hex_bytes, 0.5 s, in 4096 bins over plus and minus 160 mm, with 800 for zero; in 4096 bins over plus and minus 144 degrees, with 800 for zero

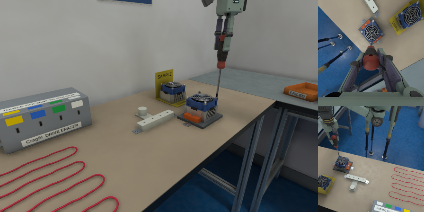R 215 57 646, 0 100 0, -8 0 100, 33. Base. Camera 1128, 0 40 92, 100 -1 0

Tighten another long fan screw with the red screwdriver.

7F87FA8028007FEB8BCE4800800800
